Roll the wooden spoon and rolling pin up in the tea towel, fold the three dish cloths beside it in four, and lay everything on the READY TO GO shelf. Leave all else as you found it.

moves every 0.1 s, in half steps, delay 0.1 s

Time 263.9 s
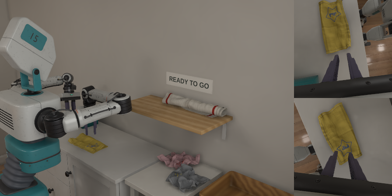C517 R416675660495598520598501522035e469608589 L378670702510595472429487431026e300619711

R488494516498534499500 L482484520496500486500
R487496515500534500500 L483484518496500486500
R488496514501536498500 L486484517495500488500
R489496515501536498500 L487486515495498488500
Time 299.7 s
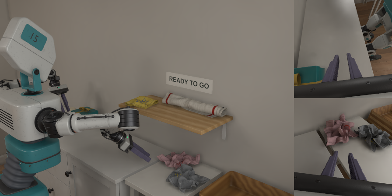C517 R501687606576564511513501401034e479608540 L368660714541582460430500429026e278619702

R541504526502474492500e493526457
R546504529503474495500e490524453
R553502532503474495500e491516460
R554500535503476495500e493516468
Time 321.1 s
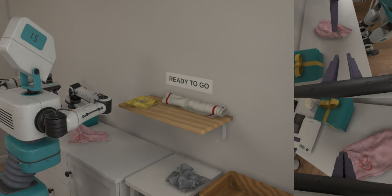C517 R382672707480586547578543454003e442618617 L351658728541582459429500430026e275618700

R486544501508502514500 L491504508
R502550488505504507500e521528484 L500508500
R512556479500504504500 L505512496
R516552472496502500500 L507514492
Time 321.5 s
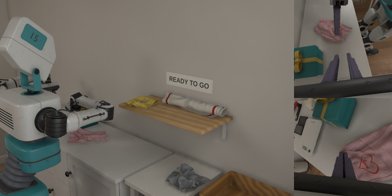C517 R379682707474581552572553454003e445626615 L349660729541582459429500429026e274618700

R518546469495502497500 L511516488
R522538469494502494500 L516516484
R524530470494500494500 L517514482
R519522474496500495500 L516512484
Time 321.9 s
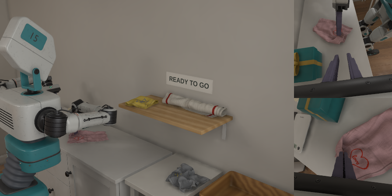C517 R383691700476584549572549452003e449630611 L352663727541582459429500429026e274618699

R513514482497500498500 L511510488
R507506492497500498500 L507504495
hold
R500500500 L500500500
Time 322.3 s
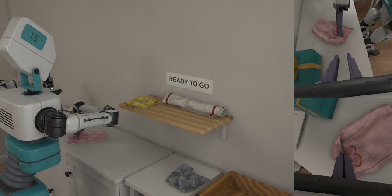C517 R386694697478585547573547451003e451631609 L354665725541582459429500429026e274618699

hold
R500500500500500500523
hold
hold
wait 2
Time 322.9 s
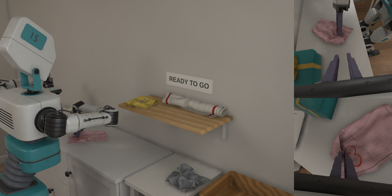C517 R386694697478585547574547451025e451631609 L354665725541582459429500429026e274618699

hold
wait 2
R501488494500500500509 L500500500498496503508
R504476489 L500500500497490505500
R506462485 L502502501495486509500
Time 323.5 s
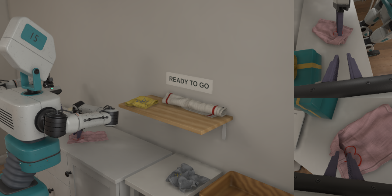C517 R386693696478585547574547451026e451630609 L354665725540582459430499428026e274618699

R508452482 L499502502495480513500
R510452478 L499502502493476517500
R515458478500498500500 L499502502493472517500
R521470480497490494500 L501504498495470518500
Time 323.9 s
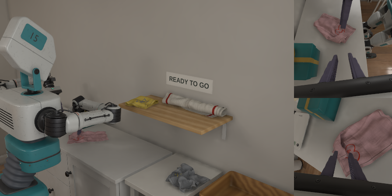C517 R388684693478585548574547451035e455626607 L354665725538584462442490419034e274618699

R523478483493484489500 L499504497497470517500
R526484487491482488500 L500502496497470517500
R530486492494482487500 L502502492496470516500
R535488495494482487500 L504502489496470516500
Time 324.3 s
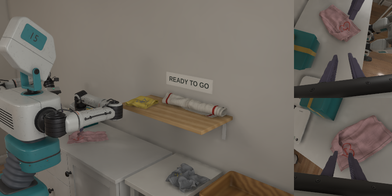C517 R393678689479588542581540457035e458621605 L354666724535588467463481409034e273618699

R536490498492482486500 L503502486497470517500
R537492500492482486500 L503502483497470517500
R536492502494482487500 L503502483497470517500
R536494502494482487500 L504502481497470517500
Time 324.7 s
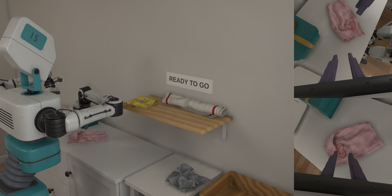C517 R400676688483592534590529467035e458617605 L354666721531591473488476404034e272618698

R536496502492482486500 L505502480495470518500
R534496501492482486500 L506504481495468518500
R533498503494482487500 L506504481497468517500
R529502502494482490500 L509504480499468513500
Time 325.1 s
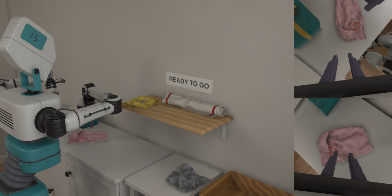C517 R408675688488596527596518478035e456614606 L355667717524594477514473405034e273618699

R529502502495482493500 L509504480501468510500
R529502502494482494500 L510506478501468510500
R530504503494482494500 L511506476501466510500
R529504505495482493500 L515508474502466508500
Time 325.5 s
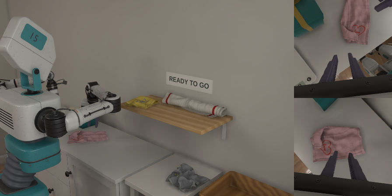C517 R415675689490597521599512492035e455613608 L357668712520596483539476411034e274618699

R529506505495482493500 L516510472502466508500
R528506504494482494500 L516512472501466510500
R527508506494482494500 L517512470501466510500
R527508506494482494500 L517512470502466508500e522496515
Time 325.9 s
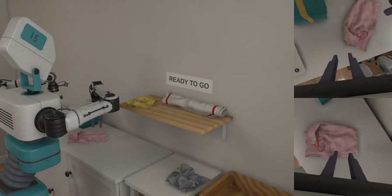C517 R421676690492598515600507505035e453613609 L361670707517598490562481424034e276618701

R525508505496482495500 L518514469502466508500e526494515
R523510504496482495500 L520512470502466508500
R520510505494484494500 L521514471501466510500
R514508503495484493500 L520514472501466510500
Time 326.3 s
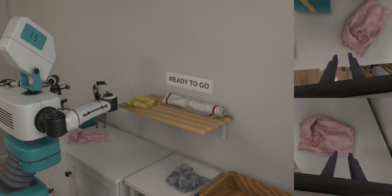C517 R426678691494599510598504519035e450613611 L365673700512599496581487442034e282618704

R511508501495482493500 L520516472502466508500
R507508500496486495500 L522516473505468507500
R503510499498490496500 L523514476505466507500
R502512501 L524514479507466504500
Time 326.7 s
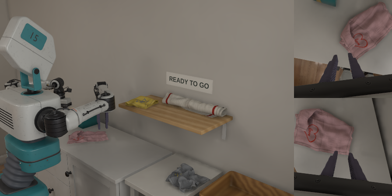C517 R429680691497600506595501531035e447614614 L369676694506600500593495464034e292619708

R500510500 L524516479508466502500
R500510500 L525518477508466502500
R500512500 L526518478509466500500e552504509
R500514500 L525520480511466501500e558504508
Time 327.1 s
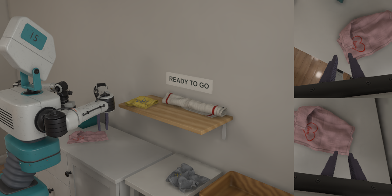C517 R429682691498600505595500533035e447615614 L374680689502600507599499489034e303620711

R500512500 L524520479510466503500e561506507
R500512500 L523520481508470502500e555508504
R500510500 L521516484506474501500
R500508500 L514512487504480500500
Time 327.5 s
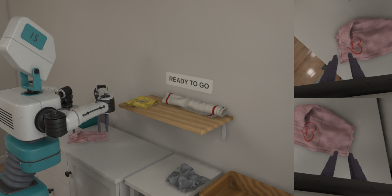C517 R429685691498600505595500533035e447616614 L380684685498599515599500513034e316622712

R500506500 L509508492503486499500
R500504500 L506504497
hold
hold
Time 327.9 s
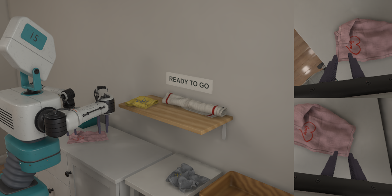C517 R429686691498600505595500533035e447617614 L382686683496599517597500524034e322623712

hold
R500506500 L498508499
R500516500 L498516499
R500526500 L500524500501500503500
R500530500 L500530500
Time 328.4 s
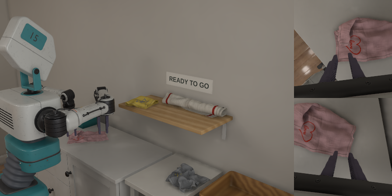C517 R429688691498600505595500532035e447618614 L382688682496599517597500524034e321624712

R501532498 L500534500500500500500
R499532497499498502500 L497534501
R501526498 L499526502
R500520500 L500520500
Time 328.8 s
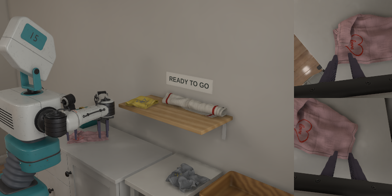C517 R429695691498600505594500533035e446621614 L382695683495598517597501524034e322627712

hold
hold
hold
hold
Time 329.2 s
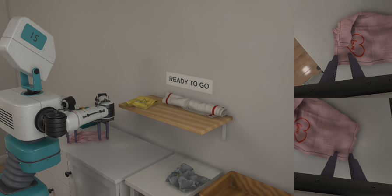C517 R429697691498600505594501533035e446623614 L382697683495598517597500524034e321628711

R500500500 L500500500
R500502500 L500504500
R500504500 L500506500
R500506500 L500506500
R500504500 L500506500
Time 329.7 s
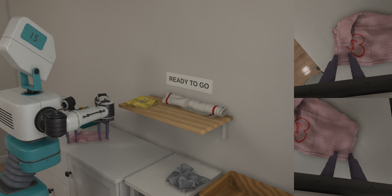C517 R429698691498600505594501533035e446623614 L382698683495598517597500524034e321629711

R500506500 L500508500
R500506500 L500510500
R501506498
hold
hold
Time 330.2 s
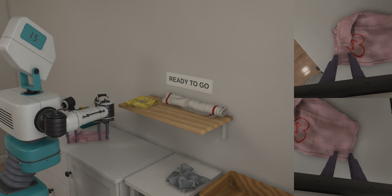C517 R429698691498600505594500533035e446623614 L382698683496598517597500524034e321629711

R500506500498502499497 L500510500499500502497
R500508500 L500508500
hold
L500506500
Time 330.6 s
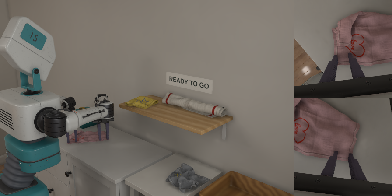C517 R429698691498600505595500532035e446623615 L382698683495598517597500524033e322629711

L497506501500500500497
R501506498500500500497 L497508501
L497508501499500502497
R500506500500498500497
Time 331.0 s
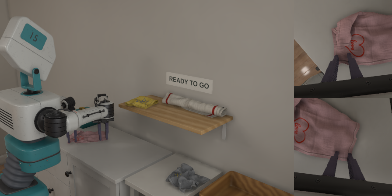C517 R429698691498600505595500532029e446623614 L382698683496598517597500524026e321629711

L498508499499500502497
R502508501500500500497
L498508499499500502497
R503508499500500500497
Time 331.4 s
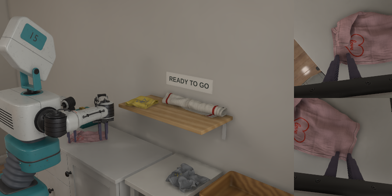C517 R429698691498600505594500533024e446623614 L382698683496598517597500524021e321629711

L497508501499500502497
R501508498500500500497
L496508500499500502497
R503510499498500499497
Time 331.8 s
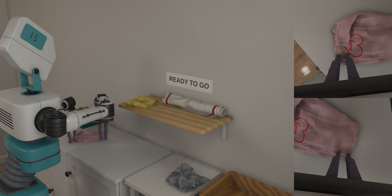C517 R429698691498600505594500533019e446623614 L382698683496599517597500524016e321629711

L496510500501500503497
R503510499500500500497
L496510500499500502497
R503508499500500500497
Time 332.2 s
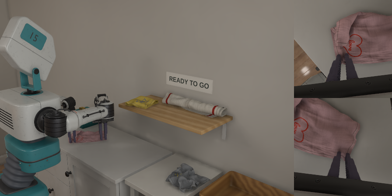C517 R429698691498600505594500533015e446623614 L382698683496598517597500524012e322629711

L494508499499500502497
R502510501500500500497
L496510500501500503497
R503510499500500500497
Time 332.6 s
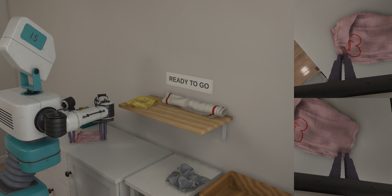C517 R429698691498600505594500533010e446623614 L382698683497598517597499524003e321629711

hold
R500510500497500501497
L496508500
R500510500500500500500
